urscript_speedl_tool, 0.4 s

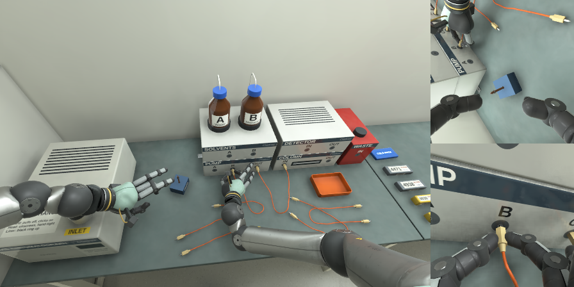R 80 751 493, 9 35 93, 94 -34 3, 4, tips 0 -12 143, 23 86 142, 0 9 146, -23 81 144. L -201 615 308, 56 73 39, -60 68 -42, 40, tips 0 30 129, 23 -102 129, 0 -28 130, -23 -103 129. Base. Camera 798, 0 75 66, 100 0 0

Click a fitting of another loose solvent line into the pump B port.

speedl(in_tool([-0.001, 0.000, -0.002, 0.00, 0.00, 0.00]), a=5) # right
rq_move(242) # right
set_thumb([0.000, -0.049, 0.025]) # right
set_index([0.000, 0.000, 0.000]) # right
set_middle([0.000, 0.075, 0.046]) # right
set_ring([0.000, 0.000, 0.000]) # right
speedl(in_tool([0.000, 0.000, 0.000, 0.00, 0.00, 0.00]), a=5) # left
rq_move(174) # left
set_thumb([0.000, 0.000, 0.000]) # left
set_index([0.000, 0.000, 0.000]) # left
set_middle([0.000, 0.000, 0.000]) # left
set_ring([0.000, 0.000, 0.000]) # left
set_base([0.000, 0.000, 0.000])
